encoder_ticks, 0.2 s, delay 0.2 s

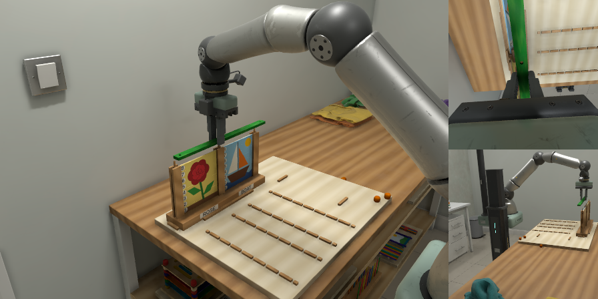R joints 72 41 -31 71 20 74 -103, 47 -616 232, 0 0 -100, -3 100 0, 19. Torso joints 487. Base. Camera 667 26 593, -65 -64 -40, -70 72 -2
2865,2514,1700,2852,2280,2888,871,19,487,0,0,2048

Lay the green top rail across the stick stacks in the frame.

2871,2524,1701,2837,2283,2893,873,0,487,0,0,2048
